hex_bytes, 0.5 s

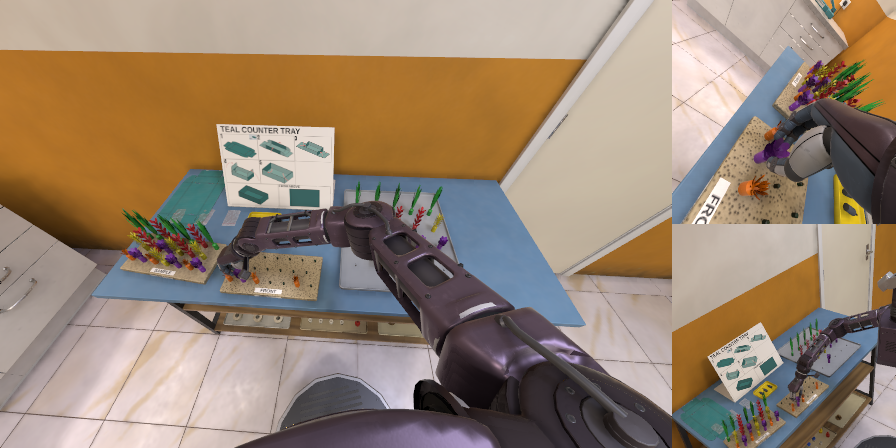R -277 574 305, 0 100 0, -99 0 15, 19, tips 13 23 104, 20 56 105, 5 54 105, -8 35 48, -18 34 43. Base. Head -12 50. Camera 647, 0 77 64, 100 0 0

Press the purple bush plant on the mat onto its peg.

8117E46FE800800800F0D80187E8048027878028007A280C8017F885F7FD7F385A800800800800800
